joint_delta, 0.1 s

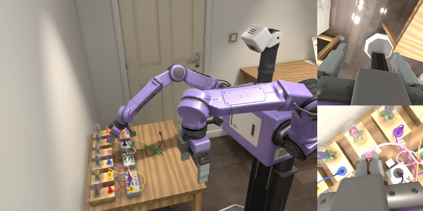R joints 126 19 11 73 -50 -40 76, 697 -384 111, 45 -30 -84, -56 -83 0, 10. L joints 158 16 19 73 14 -109 48, 532 249 381, 0 0 -100, 0 -100 0, 94. Torso joints 759. Base. Camera 798 718 882, -30 -83 -47, -93 36 -6

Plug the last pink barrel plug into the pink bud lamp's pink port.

R428482492446486543503490 L501501500501500500500500 B500500500
